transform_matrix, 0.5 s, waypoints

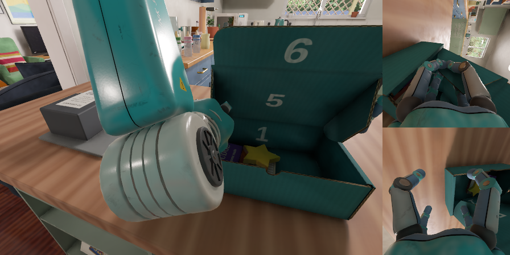R 413 -170 964, -3 27 -96, 66 73 19, 100, tips 0 -57 123, 57 0 123, 0 57 123, -56 0 123. L 449 93 949, 95 6 -29, 15 75 65, 2, tips 0 7 123, 7 0 122, 0 -8 124, -7 0 122. Base. Head 20 31. Camera 161 31 1106, 80 29 -52, 34 -94 0
right matrix: -0.749 0.662 -0.026 0.413 0.632 0.725 0.272 -0.170 0.199 0.187 -0.962 0.964; gripper: 0.100; thumb: 0.000 -0.057 0.123; index: 0.057 0.000 0.123; middle: 0.000 0.057 0.123; ring: -0.056 0.000 0.123
left matrix: -0.256 0.154 0.954 0.449 0.663 0.746 0.058 0.093 -0.703 0.648 -0.293 0.949; gripper: 0.002; thumb: 0.000 0.007 0.123; index: 0.007 0.000 0.122; middle: 0.000 -0.008 0.124; ring: -0.007 0.000 0.122
base: 0.000 0.000 0.000
head: 0.351 0.548

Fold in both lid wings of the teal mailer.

right matrix: -0.749 0.662 -0.028 0.431 0.634 0.728 0.262 -0.195 0.194 0.178 -0.965 0.993; gripper: 0.102; middle: 0.000 0.058 0.123; ring: -0.057 0.000 0.123
left matrix: -0.257 0.159 0.953 0.449 0.662 0.747 0.053 0.094 -0.704 0.645 -0.298 0.948; gripper: 0.000; thumb: 0.000 -0.013 0.110; index: -0.030 -0.003 0.080; middle: 0.000 0.022 0.101; ring: 0.030 -0.002 0.075
